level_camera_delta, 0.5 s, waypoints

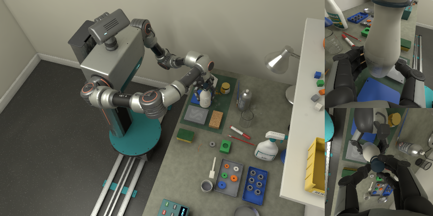R 133 1289 962, 29 96 3, 95 -29 13, 28, tips 0 -26 144, 23 7 146, 0 20 146, -23 0 144. L 137 1423 967, 4 43 -90, -100 1 -5, 59, tips 0 42 145, 23 -32 146, 0 -35 146, -23 -34 147. Base. Camera 1551, -7 84 54, 100 9 0

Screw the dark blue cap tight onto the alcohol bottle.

R502506501497500521485t500511497i500493497m500490497r500501500 L501499500500499500485t500476496i500512498m500513498r500513498 B500500500
